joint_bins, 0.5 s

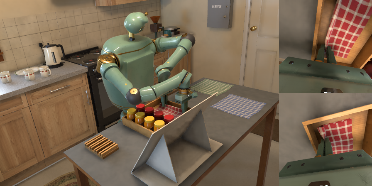R joints 75 18 -67 88 112 -129 -66, 514 -69 40, 0 0 -100, -10 -100 0, 2. L joints 115 -3 -116 104 120 -71 115, 360 -53 39, 0 0 -100, -10 -100 0, 9. Torso joints 294. Base. Camera 1158 -1124 716, -63 67 -40, 75 65 -9

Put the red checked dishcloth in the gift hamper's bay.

131 128 127 129 132 127 130 61 131 129 130 129 132 126 128 61 128 128 128 128
